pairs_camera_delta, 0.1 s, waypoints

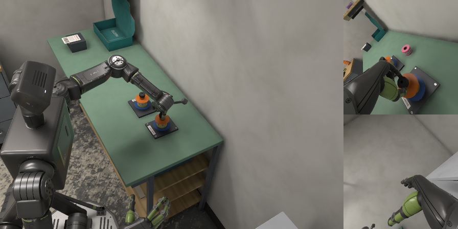R -75 268 977, 27 -71 65, 90 -6 -43, 96, tips 15 -12 123, 21 106 124, 4 106 125, -13 107 122, -28 104 102. L -52 2 1654, -6 69 72, 23 71 -66, 14, tips 14 -27 124, 16 -70 125, 7 -44 63, -10 -42 57, -22 -42 52. Base. Camera 1301, 6 -69 -72

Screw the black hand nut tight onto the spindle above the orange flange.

R: position x=+0 y=-1 z=+0 rotation rx=+0.0 ry=+0.0 rz=+0.0 thumb thumb_x=+0 thumb_y=+0 thumb_z=+0 index index_x=+0 index_y=+0 index_z=+0 middle middle_x=+0 middle_y=+0 middle_z=+0 ring ring_x=+0 ring_y=+0 ring_z=+0 little little_x=+0 little_y=+0 little_z=+0 | L: position x=+1 y=-3 z=+1 rotation rx=-1.4 ry=+17.7 rz=+18.7 grip=-14 thumb thumb_x=+5 thumb_y=-39 thumb_z=-18 index index_x=+5 index_y=+36 index_z=-16 middle middle_x=+0 middle_y=-1 middle_z=+0 ring ring_x=+0 ring_y=-1 ring_z=-1 little little_x=+0 little_y=+0 little_z=+0 | base forward=+0 left=+0 turn_left=+0.0
